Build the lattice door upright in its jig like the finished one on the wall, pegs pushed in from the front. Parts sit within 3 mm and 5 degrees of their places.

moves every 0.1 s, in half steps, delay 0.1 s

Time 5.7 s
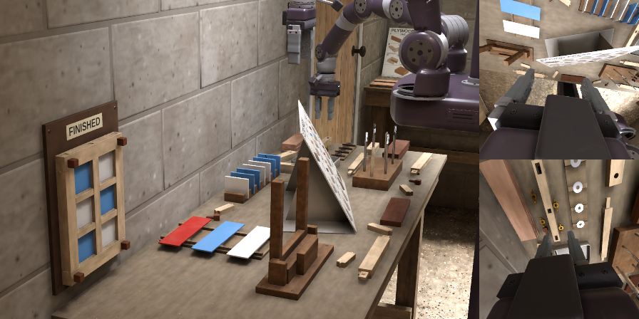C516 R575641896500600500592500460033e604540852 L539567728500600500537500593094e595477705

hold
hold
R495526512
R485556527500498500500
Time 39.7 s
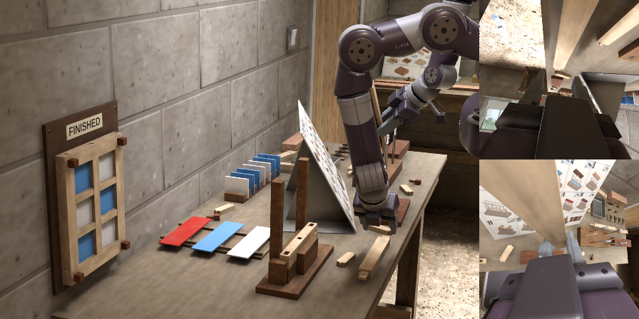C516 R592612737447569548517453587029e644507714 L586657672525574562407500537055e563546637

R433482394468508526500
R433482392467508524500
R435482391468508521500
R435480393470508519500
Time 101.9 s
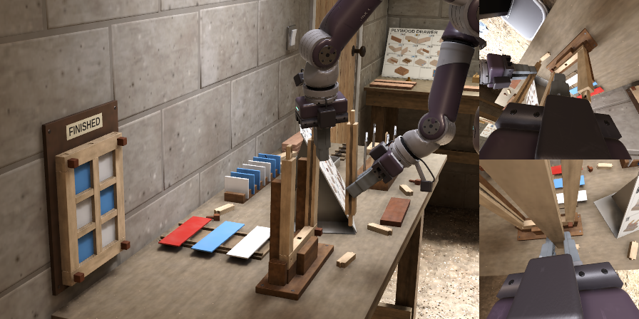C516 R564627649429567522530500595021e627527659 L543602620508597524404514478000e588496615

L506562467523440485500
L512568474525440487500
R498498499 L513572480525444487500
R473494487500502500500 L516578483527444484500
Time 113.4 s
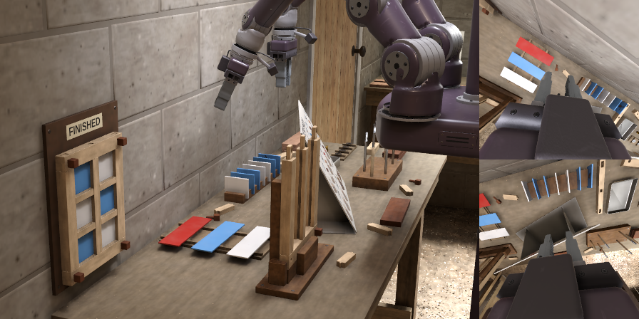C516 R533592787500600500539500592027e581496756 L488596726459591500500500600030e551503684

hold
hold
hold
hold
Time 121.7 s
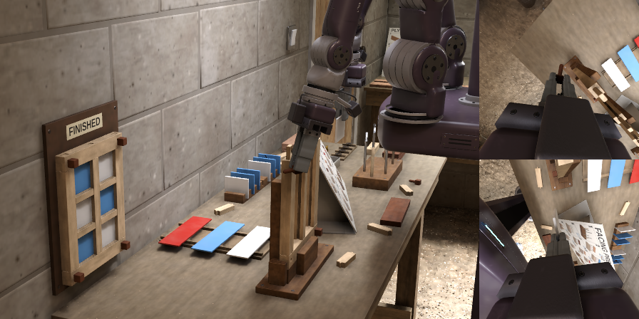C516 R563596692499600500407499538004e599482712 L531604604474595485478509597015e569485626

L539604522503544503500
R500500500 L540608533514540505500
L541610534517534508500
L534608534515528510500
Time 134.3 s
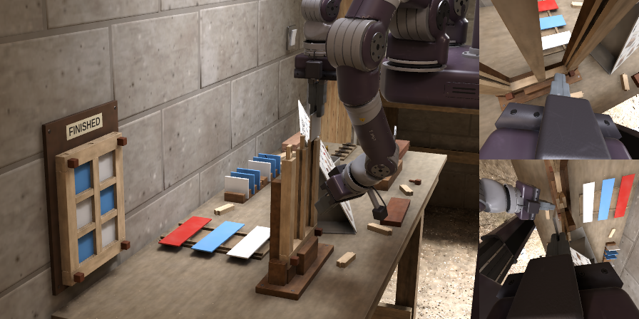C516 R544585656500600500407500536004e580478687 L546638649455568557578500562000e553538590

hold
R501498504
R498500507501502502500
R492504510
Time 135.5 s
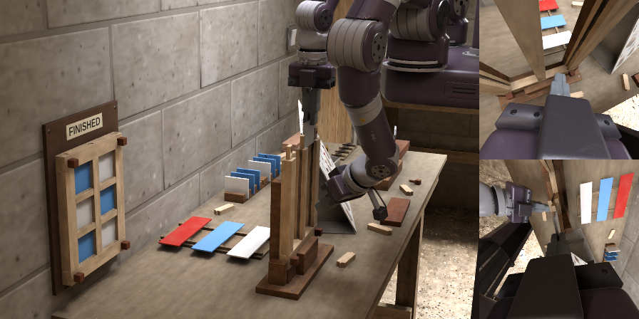C516 R540590658499600500407500538004e577481687 L546638649455568557578500562000e553539590

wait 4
R502498501
hold
hold
R502528501 L492498515
R502556501 L481500528
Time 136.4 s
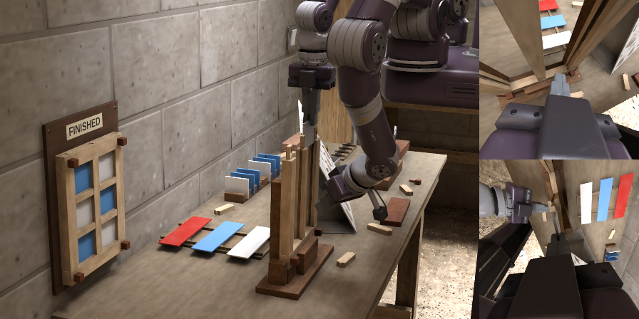C516 R540591657499600499408500538004e576482687 L546638649455568557578500562000e553539590

R501568502 L476502534498500501500
R501568502 L476502534
R502568501 L485500521
R504564501
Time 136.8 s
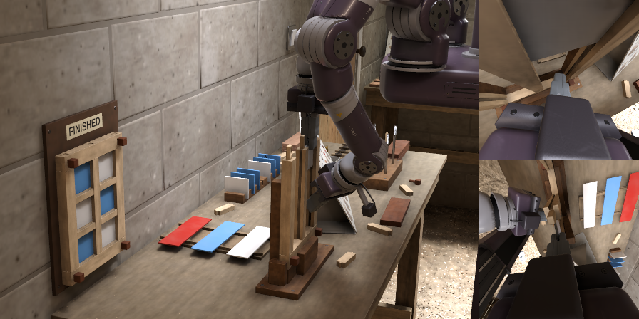C516 R540606657500600500408500538004e572491683 L541639656455569557578500562000e542539603

R504554501 L504496501501500502500
R504540501
R502532501 L502498501
R502530501500500500515
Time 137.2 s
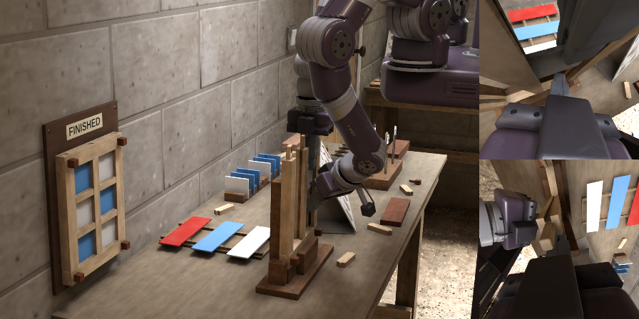C516 R540617657500600500407500538004e569500681 L541639656454568557578501562000e541539604

R502520501
R502506501
hold
R502490501 L502502501
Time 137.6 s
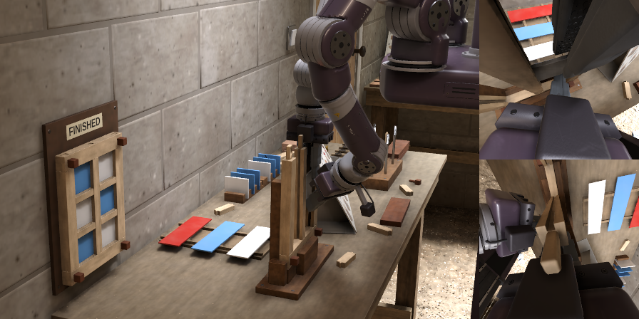C516 R540621657500600500408500538019e568504680 L541639656454568557578501562000e541539604

R502460501 L502520501497500497500
R501426502 L502536499495500495500
R500408500 L502546499492500494500
R502406501 L504546499490500494500
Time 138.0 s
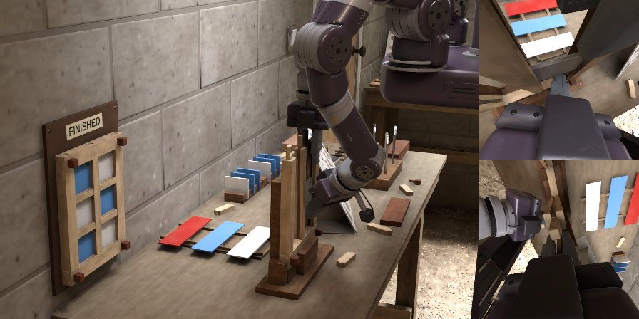C516 R540610657499600500407500538019e570497682 L541644656456570556578500562000e540542606

R502408501 L506536500490500492500
R502412501 L506526500490500492500
R502442501 L508518498
R502480501 L512512497
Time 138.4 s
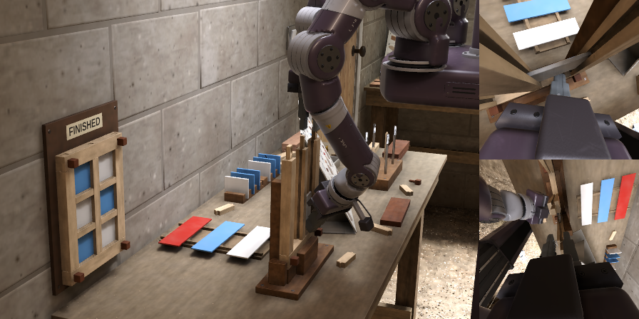C516 R540592657499600499407499538019e576484686 L541652655459576551579501562000e538547612

L512508497
L512506497
R502498501
L504500501
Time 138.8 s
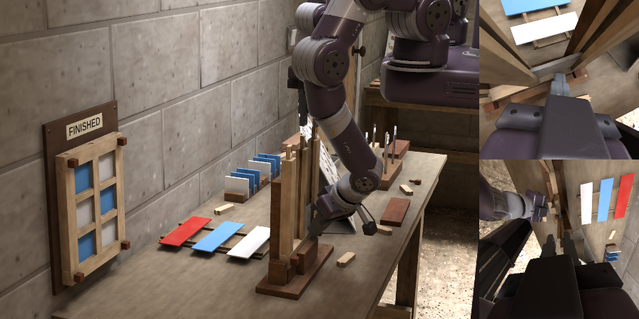C516 R540591657500600500407500538019e576482687 L543654654459576551578501562000e540549610

hold
hold
R490470524501506502529 L517500495
R478444550501514502500 L532500487
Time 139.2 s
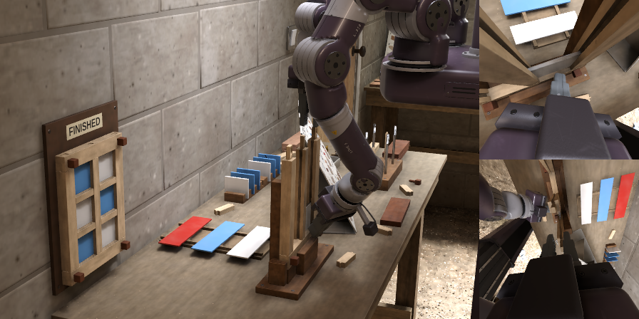C516 R540591658500600500408500538019e576482687 L544654654460576550579501562000e540549610

R481438580500520500500 L533482478500494500500
R489448605500524500500 L529462476500488500500
R504470621500528500500 L518454483499490498500
R520494625502530499500 L504462493
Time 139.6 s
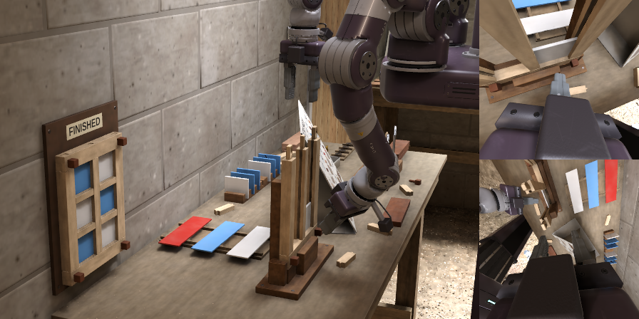C516 R536579676499600499415499552048e578473698 L550650649457576548575501566000e551547597

R531512626502530499500 L499496504500506500500
R535522619502530499500 L497530513500512500500
R540532614502532499500 L498528509500510500500
R545538612502534499500 L501510502
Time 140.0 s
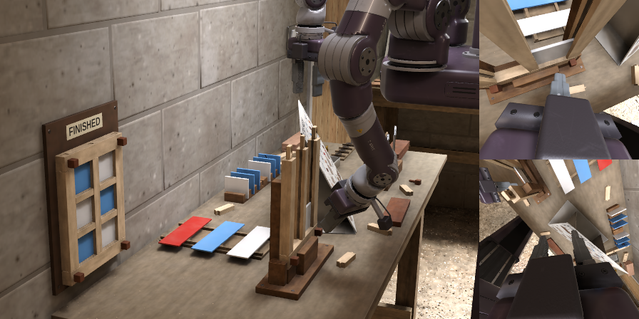C516 R543582702499600499428500570048e579467712 L550651650460577550578500562000e550546596

R551542610502536499500
R553542608502536499500
R553544608502538499500
R554546605502542499500
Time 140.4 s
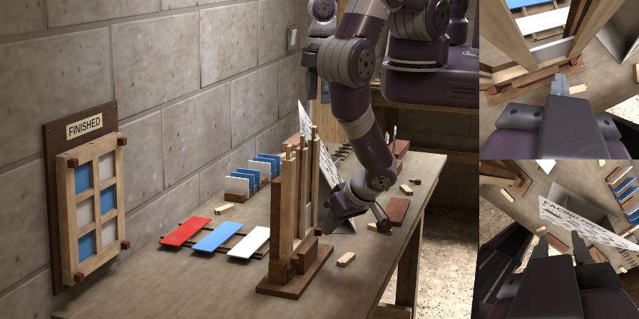C516 R553592724499600500449500586048e577469724 L550651650460577550579501562000e550547597

R554546597502546499500
R556548590500550500500
R559548587500554500500
R561546585500554500500
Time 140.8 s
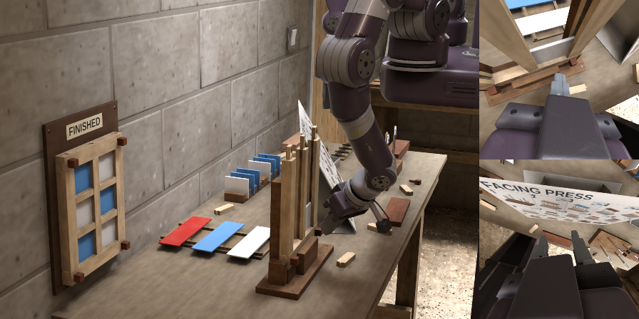C516 R564603745500600500482500598048e573475740 L550651650460577550579500562000e550547597

R559546579501556502500
R566550573502558499500
R571552568502558499500
R573552561502558499500
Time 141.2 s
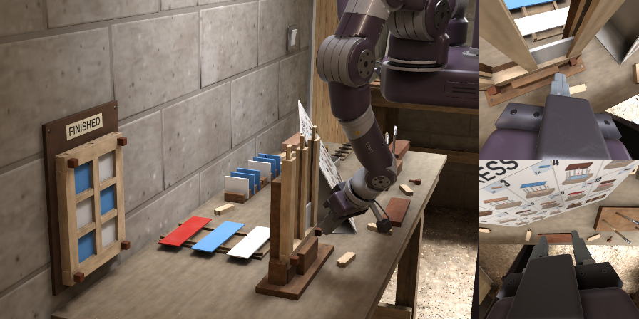C516 R577613761500600499523501597048e575485761 L550651650460577550579501562000e550547597

R573552555502560499500
R576554552502560499500
R581556544502560499500
R583556539502560499500
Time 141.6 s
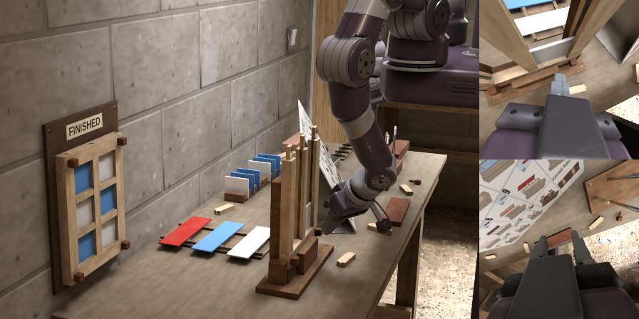C516 R593625773499600499562501578048e586498780 L550651650460577550579501562000e550547597

R587558536501560498500
R586560532501558498500
R586564532501558498500
R581564532502554499500
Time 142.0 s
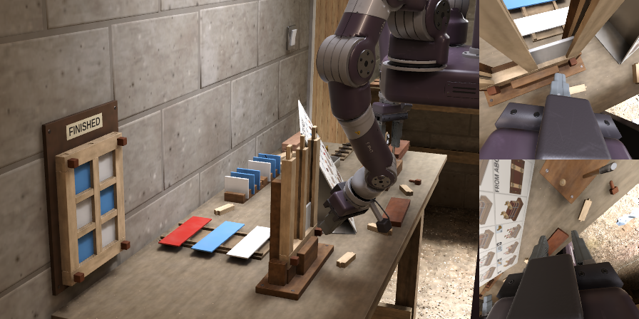C516 R611638781500600499589501545048e605511795 L550651650460577550579501562000e550547597

R577568531502548499500
R567572525501540498500
R546568516501526498500
R521556509501512498500
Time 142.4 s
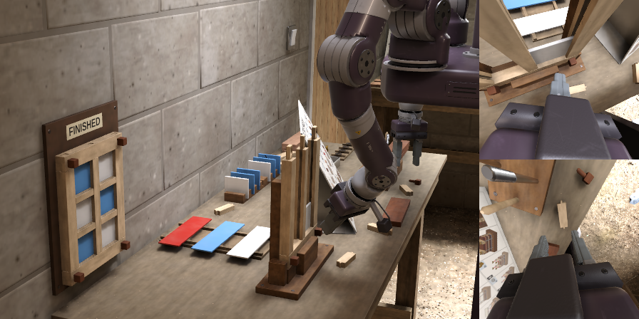C516 R627653787500600500599501514048e626526800 L550651650460577550579501562000e550547597

R507534502
hold
hold
hold
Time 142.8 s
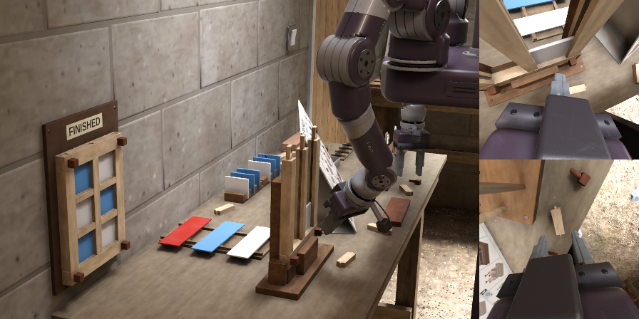C516 R628659788500600500599500511048e629534800 L550651650460577550579501562000e550547597

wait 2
R499500498
L499500498
hold
R499498498 L501500498
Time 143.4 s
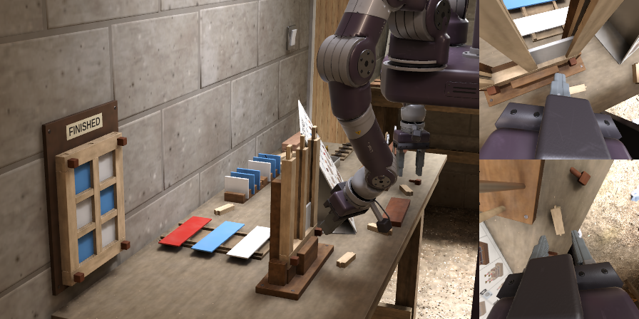C516 R628659787500600500599500511048e628534800 L550651650460577550579501562000e550547597

hold
hold
R500526506
R501552510
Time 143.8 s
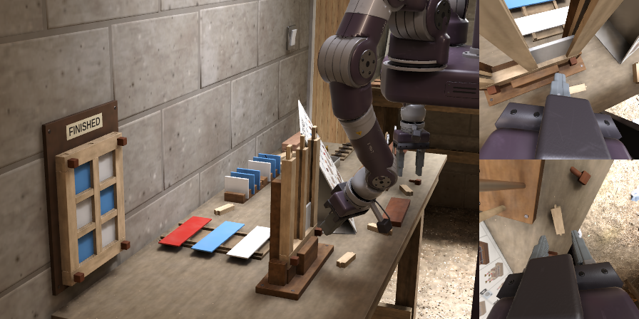C516 R628659787500600500599500511048e628534800 L550651650460577550579501562000e550547596

R502552506
R501538504
R500530500
R499528498
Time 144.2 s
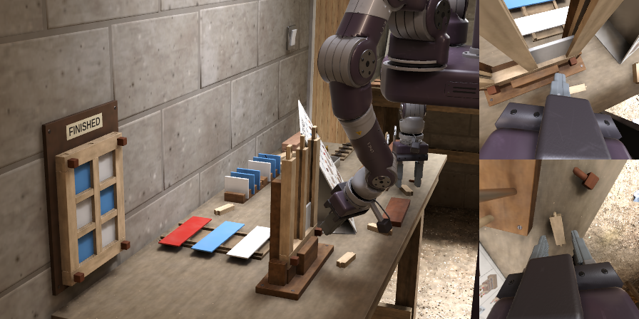C516 R628669789500600500599500511048e628543799 L550651650460577550579501562000e550547596

R499516498
hold
hold
R500498500501500502469
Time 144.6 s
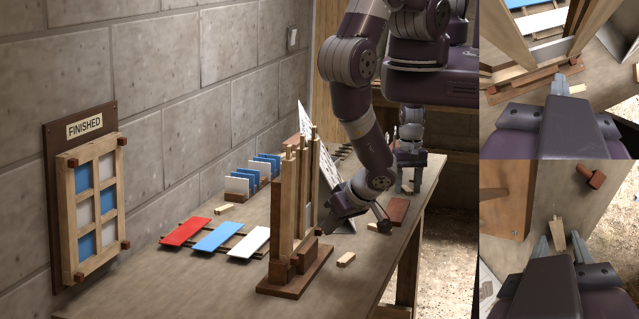C516 R628673789500600500599500511048e628547799 L550651650460577550579501562000e550547596

hold
hold
hold
hold
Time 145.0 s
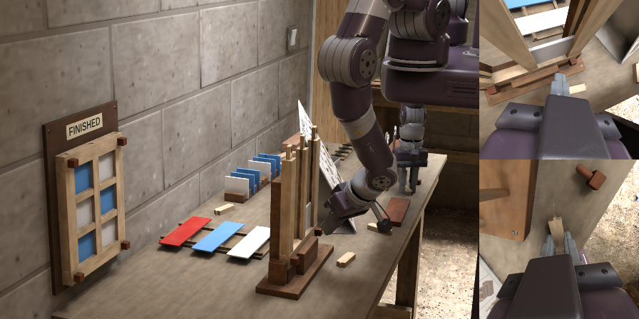C516 R628673789500600500599500511021e629547799 L550651650460577550579501562000e550547596

R502500499500500500495
hold
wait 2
R497468497499498498500 L502468493504500501500
R488438493499494498500 L504434484509500502500
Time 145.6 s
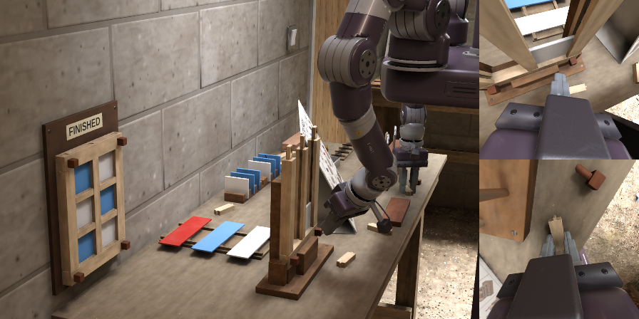C516 R628673789500600500599500511021e629547799 L550651650460577550579501562000e550547596

R464428475500478500500 L506410478515502508500
R438436455501460502500 L506402478518504514500
R421450445500448500500 L501412481516502514500
R414464443498442501500 L495434489511496511500
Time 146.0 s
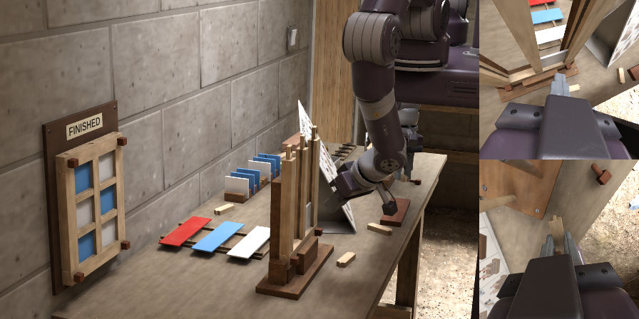C516 R621660784500600501596500527021e619535799 L552634646457570557579499561000e560534584

R414472443498438501500 L485472506
R417474440499438502500 L481502520
R425472438499438502500 L486510518
R432470434498436501500
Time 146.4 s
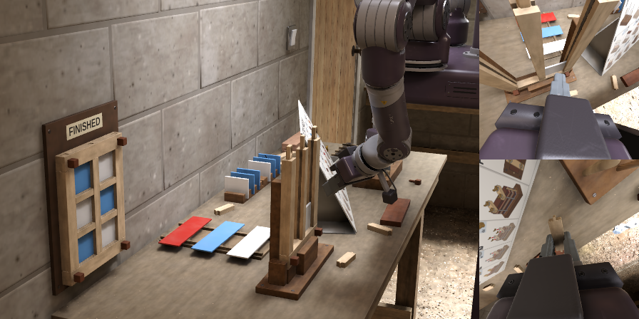C516 R602653772501600501576499565021e592530790 L549627647453565560578500562000e561530583

R442466427498436501500
R453462422499436502500
R463458419499436502500
R471458417498436501500
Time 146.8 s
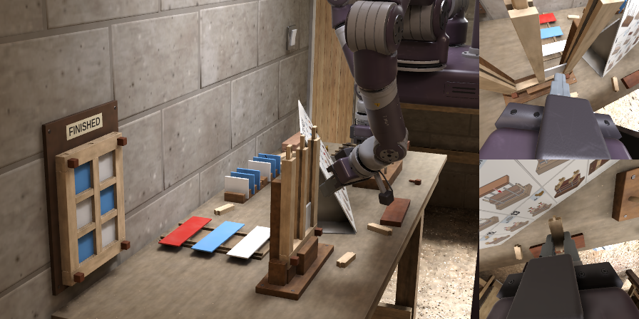C516 R589646757500600501538499592021e571524771 L548627648453565560578500562000e560530584

R473458416498436501500
R473458416498436501500
R474456414498434501500
R476454413498434499500
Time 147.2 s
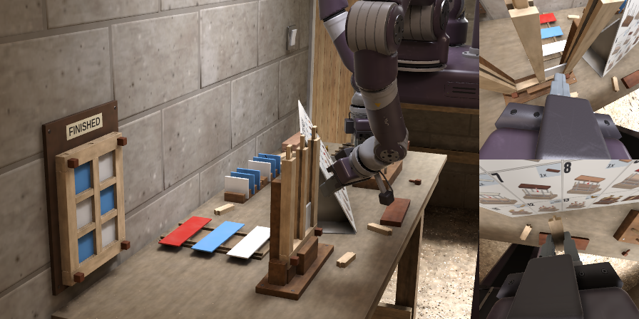C516 R582637739500600501493499600021e559515744 L548627648453565560578500562000e560530584

R476454411498438499500
R473452408498440499500
R471452404498442501500
R470450400498444501500
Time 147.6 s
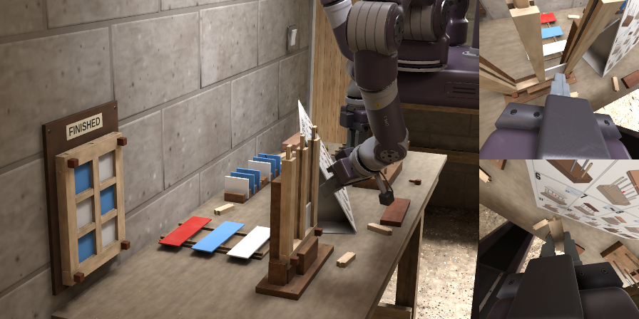C516 R576627719500600501449499586021e560503717 L548627648453565560578500562000e560530584

R467448397498450499500
R464446394498456499500
R466444391498462499500
R465444387498466499500
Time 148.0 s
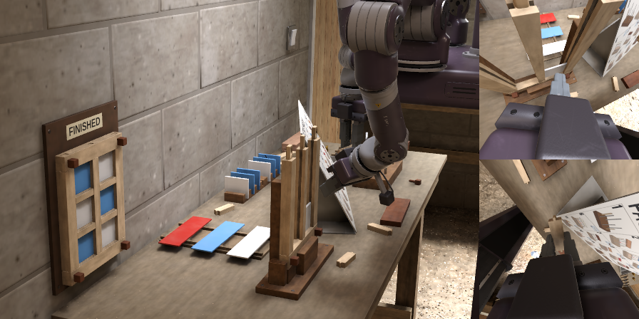C516 R569616697500600501422499562021e570490698 L549627648453565560578500562000e560530584

R463442388500472500500
R462442386498476501500
R462444386498478501500
R460446391498482501500
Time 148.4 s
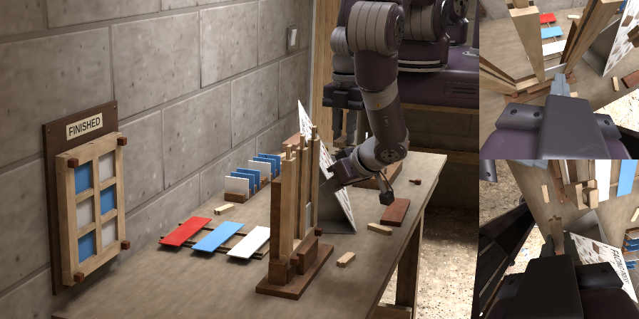C516 R561604673500600501410500544021e579482689 L549627648453565560578500562000e560530584

R447458415
R440476446
R441496483
R452506507
